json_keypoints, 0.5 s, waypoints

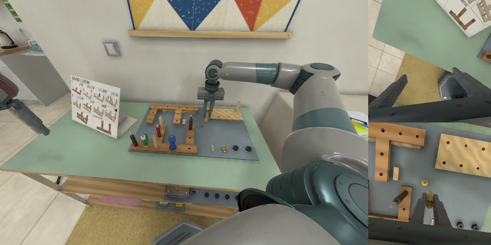R 550 -416 122, 0 -1 -100, -53 -85 0, 19. L 632 336 252, 0 0 -100, 0 -100 0, 128. Base. Head -28 43. Camera 126 -39 584, 64 -34 -69, -47 -88 0
{"right": {"points": [549.6, -415.4, 242.1, 560.3, -399.5, 122.1, 539.8, -432.5, 122.2]}, "left": {"points": [632.1, 335.5, 371.7, 631.8, 261.5, 251.7, 631.7, 409.5, 251.7]}, "base": [0.0, 0.0, 0.000], "head": [-0.488, 0.756]}

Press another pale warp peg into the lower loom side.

{"right": {"points": [517.0, -291.2, 241.9, 522.1, -282.3, 121.9, 511.5, -299.3, 121.9]}, "left": {"points": [631.9, 336.0, 371.6, 631.9, 261.9, 251.7, 631.7, 409.9, 251.6]}, "base": [0.0, -0.1, 0.000]}
